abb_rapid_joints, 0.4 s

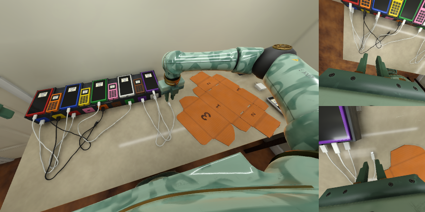R joints 93 39 -95 103 111 -98 90, 496 -169 824, 0 0 -100, 10 -99 0, 21. L joints 145 70 -116 121 149 -117 88, 412 330 1035, 1 -1 -100, 0 -100 1, 25. Torso joints 244. Base. Camera 176 -20 1266, 54 -16 -83, -28 -96 0
T_ROB_R: MoveAbsJ [93.0,38.9,-94.5,103.4,110.8,-98.4,89.6], vmax, fine, tool0;
T_ROB_R: g_MoveTo 20.8;
T_ROB_L: MoveAbsJ [145.4,70.0,-115.9,120.5,149.1,-117.5,87.6], vmax, fine, tool0;
T_ROB_L: g_MoveTo 24.7;
Set_torso [243.8];
Set_base [0.0,0.0,0.0];

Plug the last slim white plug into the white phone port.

T_ROB_R: MoveAbsJ [92.1,39.0,-94.6,103.2,109.8,-97.7,89.2], vmax, fine, tool0;
T_ROB_L: MoveAbsJ [145.5,69.8,-116.1,120.4,149.3,-117.8,87.8], vmax, fine, tool0;
